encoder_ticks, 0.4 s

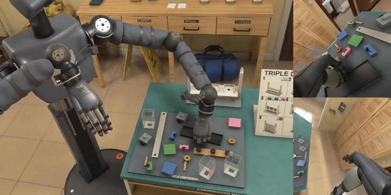R joints 112 30 -79 112 -101 98 -100, 484 -59 445, 0 0 -100, 100 0 0, 96, tips 15 -12 123, 21 106 124, 4 106 125, -13 107 122, -28 104 102. L joints 50 56 -69 75 98 -53 -58, 541 339 27, -5 11 -99, -46 88 12, 2, tips 15 -38 125, 24 -55 126, 6 -55 125, -10 -41 66, -21 -39 59. Torso joints 834. Base. Camera 1115 -275 1123, -60 39 -70, 63 77 -12
3319,2390,1146,3322,897,3158,910,96,15,-12,123,21,106,124,4,106,125,-13,107,122,-28,104,102,2621,2681,1268,2897,3167,1442,1393,2,15,-38,125,24,-55,126,6,-55,125,-10,-41,66,-21,-39,59,834,0,0,2048

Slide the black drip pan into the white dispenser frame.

3319,2390,1146,3322,897,3158,910,96,15,-12,123,21,106,124,4,106,125,-13,107,122,-28,104,102,2641,2703,1277,2934,3162,1416,1423,0,16,-48,121,23,-50,124,6,-51,124,-10,-41,63,-21,-39,56,834,0,0,2048
